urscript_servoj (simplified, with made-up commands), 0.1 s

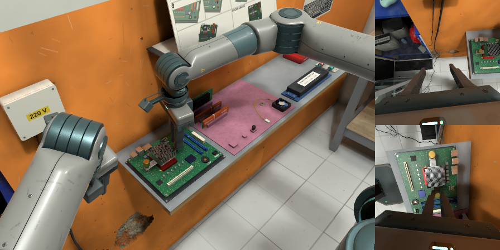R joints 92 2 -94 82 -93 88 6, 617 89 908, 9 -6 -99, 96 -27 10, 17. L joints 92 75 -79 127 -100 87 56, 538 412 1009, 37 2 -93, 8 -100 1, 79. Torso joints 665. Base. Camera 122 486 1533, 56 -50 -66, -68 -73 -2
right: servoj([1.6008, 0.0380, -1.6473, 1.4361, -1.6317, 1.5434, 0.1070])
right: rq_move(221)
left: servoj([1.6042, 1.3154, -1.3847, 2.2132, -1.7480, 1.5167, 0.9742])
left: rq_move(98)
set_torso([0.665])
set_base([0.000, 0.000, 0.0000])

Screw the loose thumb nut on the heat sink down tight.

right: servoj([1.5946, 0.0411, -1.6387, 1.4554, -1.6585, 1.5518, 0.6784])
right: rq_move(236)
set_base([0.000, 0.000, 0.0003])
